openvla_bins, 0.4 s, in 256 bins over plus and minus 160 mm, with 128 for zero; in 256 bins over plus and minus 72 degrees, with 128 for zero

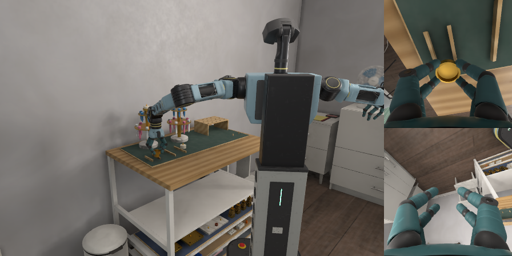R 1072 -71 1629, -14 77 63, -93 11 -35, 34, tips 18 -25 131, 19 25 131, -19 25 131, -19 -25 131. L -195 127 1502, 0 96 28, 89 -13 44, 26, tips 19 20 130, 19 -21 130, -19 -22 130, -19 22 130. Base. Camera 606, 0 -96 -28

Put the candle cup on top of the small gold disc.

128 128 128 128 128 128 76 128 128 128 128 128 128 128 128 128 128 128 128 145 56 176 128 112 121 23 128 128 128 128 128 128 128 128 128 128 128 128 128 128 128
